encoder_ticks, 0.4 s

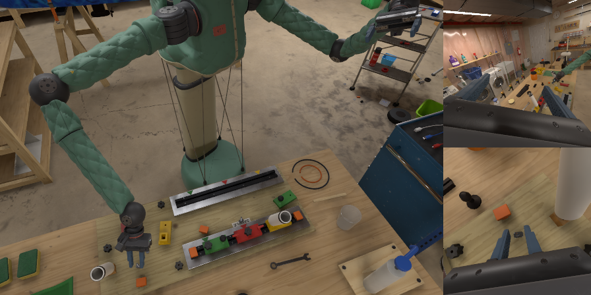R joints 96 88 -134 92 -134 37 81, 601 -874 44, 38 -39 -84, -71 -70 0, 30. L joints 57 29 -23 105 -83 60 -46, 813 67 680, 26 -96 -7, -88 -21 -42, 110. Torso joints 886. Base. Camera 1075 -865 1124, -48 43 -76, 67 74 -1
3135,3048,528,3093,519,2473,2974,30,2702,2373,1784,3245,1104,2727,1526,110,886,0,0,2048

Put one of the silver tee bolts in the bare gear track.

3082,3044,576,3088,514,2469,2980,30,2702,2373,1784,3244,1104,2727,1526,110,887,0,0,2048
